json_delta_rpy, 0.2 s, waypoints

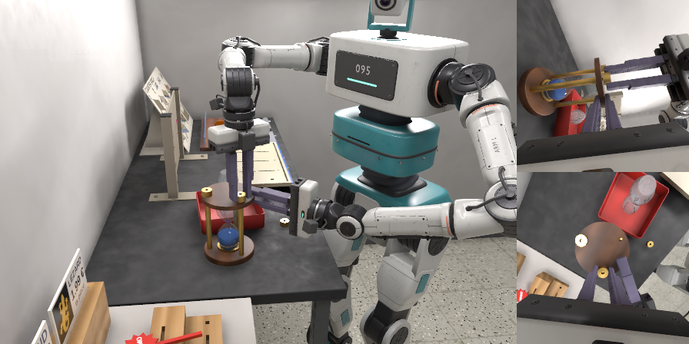R 515 -1 185, 0 0 -100, -100 6 0, 24. L 472 -26 161, 44 -90 0, 0 0 100, 10. Base. Camera 977 748 645, -51 -75 -42, -83 56 0

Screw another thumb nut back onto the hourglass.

{"right": {"position": {"x": -0.5, "y": 0.1, "z": -0.7}, "rotation": {"roll": 0.0, "pitch": 0.0, "yaw": -10.6}, "grip": 0.27}, "left": {"position": {"x": 0.2, "y": 0.3, "z": 0.2}, "rotation": {"roll": -0.3, "pitch": -0.2, "yaw": 0.1}, "grip": 0.01}}
